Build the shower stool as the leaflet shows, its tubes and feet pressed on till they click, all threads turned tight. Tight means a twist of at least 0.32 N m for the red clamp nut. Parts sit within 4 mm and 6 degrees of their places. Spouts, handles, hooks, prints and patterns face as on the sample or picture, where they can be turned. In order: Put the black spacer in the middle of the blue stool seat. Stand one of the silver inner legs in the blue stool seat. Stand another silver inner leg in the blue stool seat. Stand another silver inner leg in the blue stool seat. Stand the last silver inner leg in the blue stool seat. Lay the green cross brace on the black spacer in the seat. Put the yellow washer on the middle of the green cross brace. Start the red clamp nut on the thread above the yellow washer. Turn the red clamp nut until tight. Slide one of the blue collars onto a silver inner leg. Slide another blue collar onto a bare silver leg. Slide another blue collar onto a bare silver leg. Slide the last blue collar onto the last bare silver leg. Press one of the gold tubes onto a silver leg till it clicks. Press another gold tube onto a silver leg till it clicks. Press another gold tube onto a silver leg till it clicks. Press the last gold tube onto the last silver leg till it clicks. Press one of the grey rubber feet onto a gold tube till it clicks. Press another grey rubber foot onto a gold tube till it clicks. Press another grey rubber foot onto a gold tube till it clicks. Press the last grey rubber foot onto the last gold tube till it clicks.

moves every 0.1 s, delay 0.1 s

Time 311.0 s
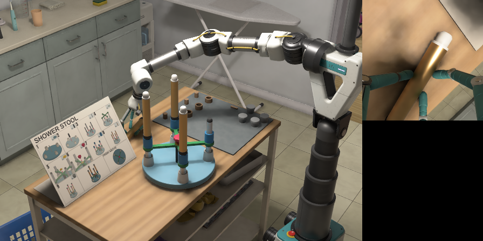C533 R437842761477597508411476538035t500475699i519513698m480513698e533740787

Rt500541481i453471472m547471473
Rt500540483i462471476m537472477
Rt500543483i469469479m532470479
Rt500542483m531469479
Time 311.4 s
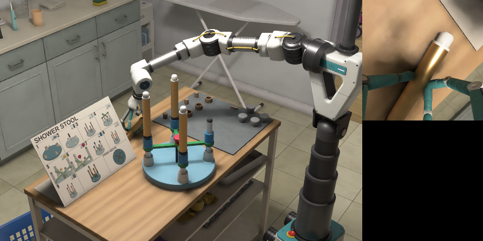C533 R437842761477597508411476538021t500477697i503514694m496514694e533740787

hold
Ri469468478m531468478
hold
hold
R503487499i470467477m531468477
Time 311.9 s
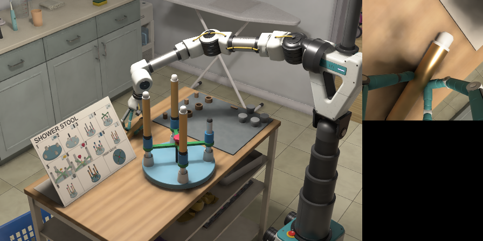C533 R437842761477597508411476538021t500477697i503514695m496513695e533740787

R503475499
R503457500
R502444500
R503434500i470466477m531467477
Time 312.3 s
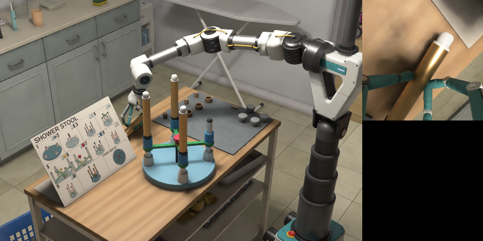C533 R437828761477597508411476538021t500477697i503513695m496513695e534736791

R504429499
R506427499
R507427499500501500500
R509430498498503500500i471466477m530466477
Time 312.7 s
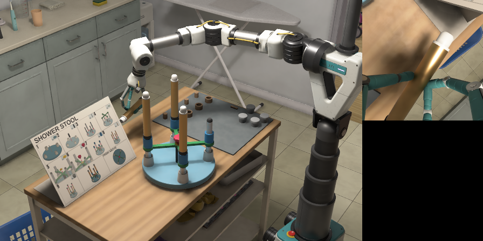C533 R438807761477597508411475538021t500477697i503513695m496513695e536730795

R512434498496506499500e502486504
R514442498493512498500e501488503
R515450498490516497500e501491503
R516460499488519497500e503495505
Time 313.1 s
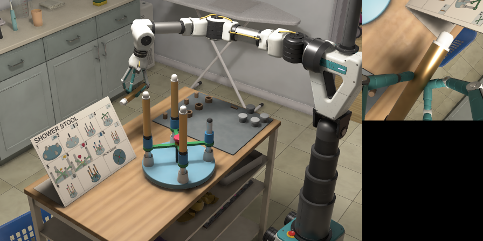C533 R442787760479598503416480550021t500477697i503513695m496513695e538726797

R518466499487520497500i472465477m529466477e506497508
R520473498487521497500e508498510
R522477497487521496500e509499512
R523480496487520496500e510499512
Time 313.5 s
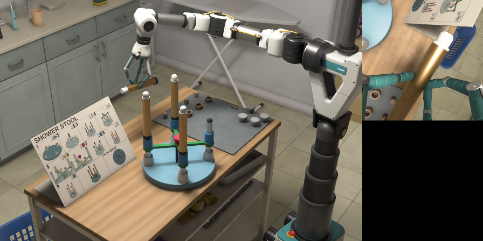C533 R449777759482598493430492571021t500477697i503513695m496513695e541725802

R522480497488520495500e509499511
R522481497489520493500
R521481497489520492500i473465478m528465478
R521481497489520491500
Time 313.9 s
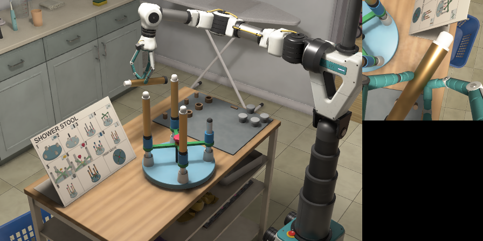C533 R456771757487598483449508586021t500477697i503513695m496513695e544724805

R521481497489520491500
R521482497490520491500
R521483497490520490500
R521483497490520490500
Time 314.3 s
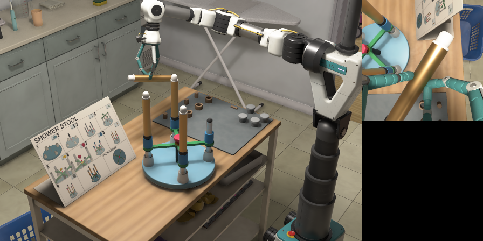C533 R463765756492596474472523593021t500477697i503513695m496513695e547724808

R520483497490520490500i474464478m527465478
R520484497491520489500
R519485497492519488500
R518486496492519487500
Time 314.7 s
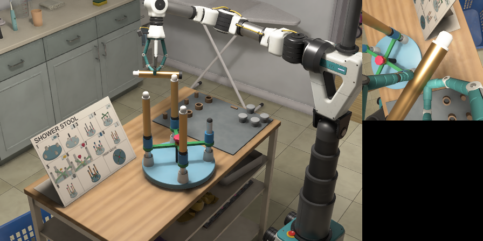C533 R469760754497594465498535594020t500477697i503513695m496513695e550724811

R518486496492519486500
R518486497493519486500
R518486497493519486500i475464479m526465479
R518486496493518486500
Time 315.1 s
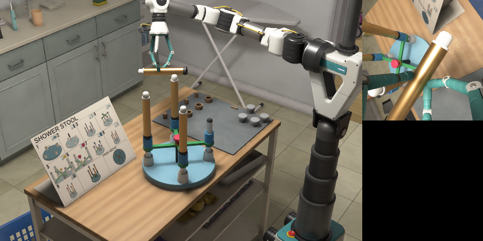C533 R476755752504590456529541586020t500476697i503513695m496513695e551724813

R518487496493518486500
R518488496493518485500i467471476m533471477
R517489496494518485500
R516489495495518484500e503503504
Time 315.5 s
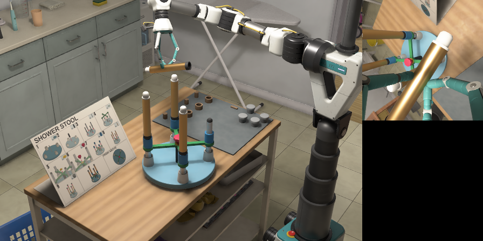C533 R481752750509585448554540574021t500477697i503513695m496513695e554724815

R515490495496517483500e502504502
R515490495496517483500e500503501
R515490495496516482500
R515491495496516482500
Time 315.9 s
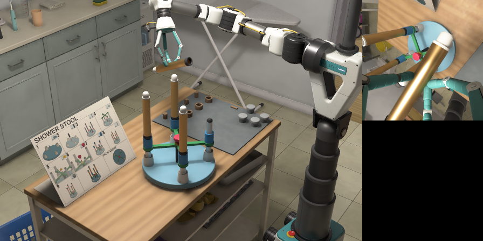C533 R486748748514580442575530560021t500477697i503513695m496513695e555725816

R515492495496517482500
R515492495496517483500
R515492495496517483500
R515492494496516483500
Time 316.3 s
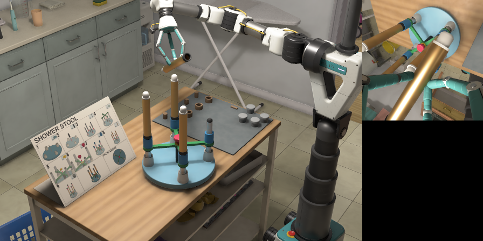C533 R491746746518574435590515542021t500477697i503513695m496513695e558725818

R514493493497516482500
R513494493497515481500
R512495494498513481500
R509496496499509487500
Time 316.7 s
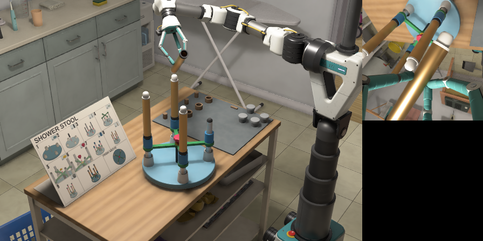C533 R495744744522567430597495525021t500477697i503513695m496513695e560725820

hold
hold
hold
hold
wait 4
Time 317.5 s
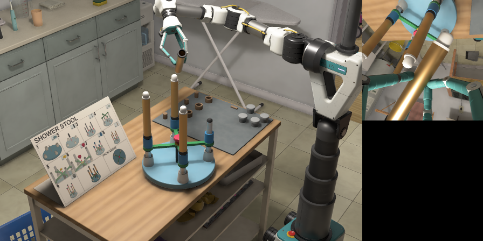C533 R496743744522567429597492523021t500477697i503513695m496513695e561725821

R506498498499505493500
R509497495499509486500
R512496494499513482500
R512495493499514481500
R512496492498514480500e507503505
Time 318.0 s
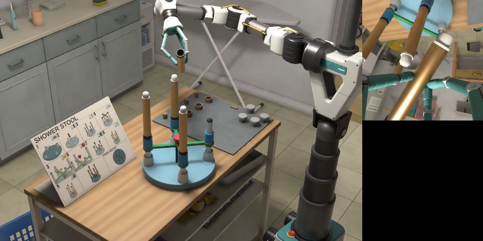C533 R498743742524563426597478513021t500477697i503513695m496513695e563725822

R512497492498514480500
R512497492498514480500
R512497492499513480500
R512497491499512479500
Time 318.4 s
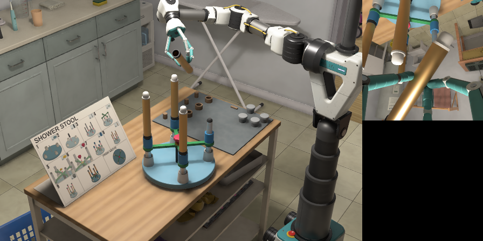C533 R502742739526555421589455498021t500477697i503513695m496513695e567725824

R511498491499512478500
R510499491500511478500
R510499491500511478500
R510499491500511478500
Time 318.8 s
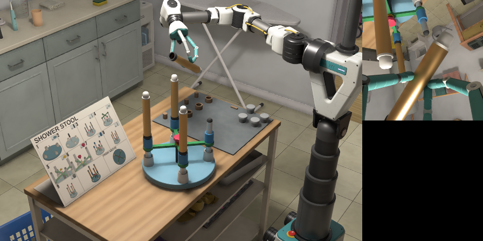C533 R506741735528547416571432485021t500477697i503513695m496513695e569724826

R510499490500511478500
R510500490500510478500
R510500490500510479500
R510500490500511479500e508500504
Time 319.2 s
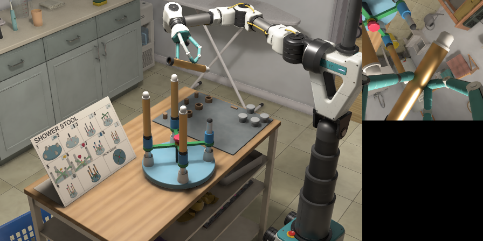C533 R508741732529540413549416477021t500477697i503513695m496513695e572723827

R510500490500511478500e508501504
R510501490500511478500
R509501490500510478500
R509502489500509478500
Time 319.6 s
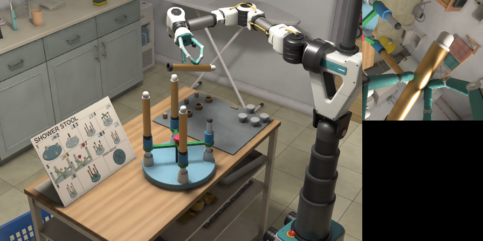C533 R511741728527533409522407472021t500477697i503513695m496513695e576723829

R509502489500508477500
R509502489500508477500
R509503489500508477500
R508502489500508477500
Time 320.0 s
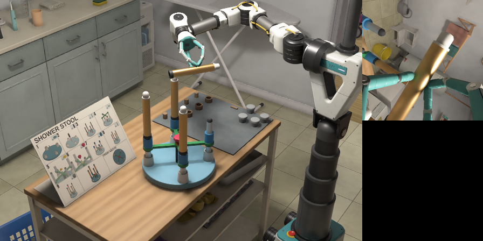C533 R513741725526527407497404471021t500477697i503513695m496513695e578721830

R508503488500508477500
R508503488500508477500
R508504488500508477500e505498502
R509504488500508477500e505499502
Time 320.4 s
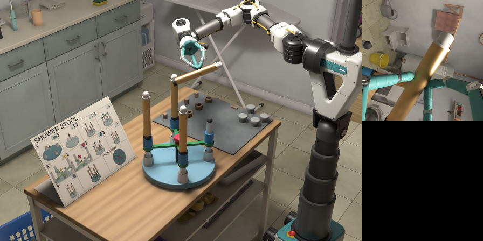C533 R515743721524520405468409473021t500477697i503513695m496513695e580719831

R509504488500507477500e506499503
R509504488500507477500
R508504488500507477500
R508504488500506476500
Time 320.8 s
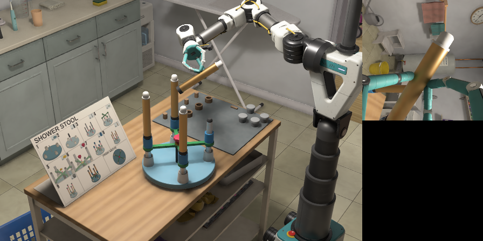C533 R518744717520514403442422476021t500477697i503513695m496513695e582718832

R508504488500506476500
R508505488499505476500
R508505488499505477500
R508505487499505477500
